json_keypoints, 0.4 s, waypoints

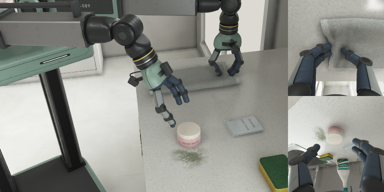R 637 326 96, 35 30 -89, -65 76 0, 83, tips 0 -51 146, 12 49 147, -12 50 147. L 463 642 20, -1 -3 -100, -43 -90 3, 22, tips 0 21 145, 12 -19 146, -12 -19 147. Camera 1273 -81 641, -75 37 -55, 49 86 -9
{"right": {"points": [595.2, 289.9, 202.7, 670.3, 286.3, 95.9, 603.7, 365.1, 96.2], "thumb": [0.0, -50.6, 145.8], "index": [11.5, 49.5, 146.7], "middle": [-11.5, 50.0, 146.8]}, "left": {"points": [464.1, 645.9, 139.7, 454.0, 623.1, 20.4, 472.3, 661.4, 19.1], "thumb": [0.0, 20.6, 145.5], "index": [11.5, -19.1, 146.4], "middle": [-11.5, -18.8, 146.7]}}

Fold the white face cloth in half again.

{"right": {"points": [596.8, 290.9, 203.3, 671.3, 286.7, 96.0, 603.9, 364.9, 95.8], "thumb": [0.0, -50.5, 145.7], "index": [11.5, 49.8, 146.7], "middle": [-11.5, 50.3, 146.7]}, "left": {"points": [461.2, 639.1, 137.5, 455.7, 626.6, 17.8, 464.5, 644.6, 17.2], "thumb": [0.0, 12.9, 145.4], "index": [11.5, -13.0, 146.4], "middle": [-11.5, -11.2, 146.7]}}
